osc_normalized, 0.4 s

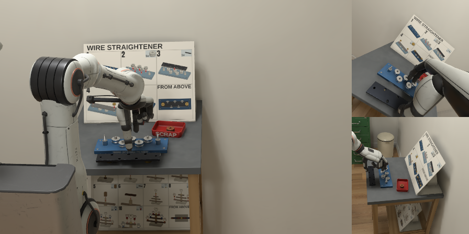R 611 -38 87, 8 1 -100, 99 8 8, 85, tips 21 8 177, 34 113 178, 9 115 178, -14 57 94, -30 56 85. Camera -1057 -428 994, 89 13 -45, 12 -99 -4

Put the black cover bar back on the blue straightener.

[-0.150, 0.045, -0.060, 0.000, 0.000, 0.000, -0.03, -0.003, 0.015, -0.001, 0.000, 0.006, 0.000, 0.000, -0.016, 0.000, 0.000, 0.000, 0.000, 0.000, 0.000, 0.000]
